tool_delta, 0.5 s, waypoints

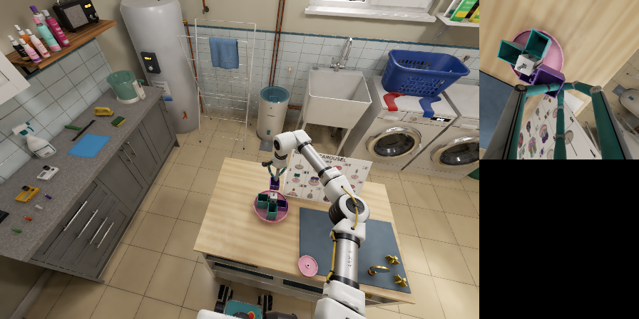R 189 919 606, 0 100 3, 16 -3 99, 0, tips 0 -4 198, 4 5 198, -3 6 197. Base. Camera 1110, 0 78 63, 100 0 0

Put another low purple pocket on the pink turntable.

R498488523500500502573t500539478i456471467m543470468
